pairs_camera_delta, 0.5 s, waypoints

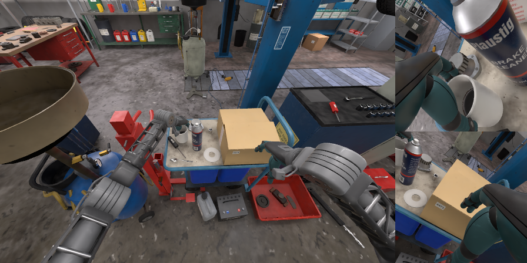R 237 115 469, 0 64 77, 0 -77 64, 96, tips 15 -13 123, 24 106 124, 7 106 125, -10 40 66. L -101 -4 807, -15 54 83, -65 57 -50, 71, tips 15 -5 125, 24 -91 126, 6 -91 126, -10 -43 55. Base. Head 0 50. Camera 1487, 0 -64 -77

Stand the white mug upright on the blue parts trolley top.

R: position x=+0 y=+0 z=+0 rotation rx=+0.0 ry=-0.1 rz=+0.0 thumb thumb_x=+0 thumb_y=+0 thumb_z=+0 index index_x=+0 index_y=+0 index_z=+0 middle middle_x=+0 middle_y=+0 middle_z=+0 ring ring_x=+0 ring_y=+0 ring_z=-1 | L: position x=+2 y=+1 z=+7 rotation rx=+0.3 ry=+0.1 rz=+0.0 grip=-15 thumb thumb_x=+1 thumb_y=-31 thumb_z=-4 index index_x=-1 index_y=+16 index_z=+0 middle middle_x=+0 middle_y=+15 middle_z=-3 ring ring_x=+0 ring_y=+0 ring_z=+0 | base forward=+0 left=+0 turn_left=+0.0 | head pan=+0.1 tilt=+0.0
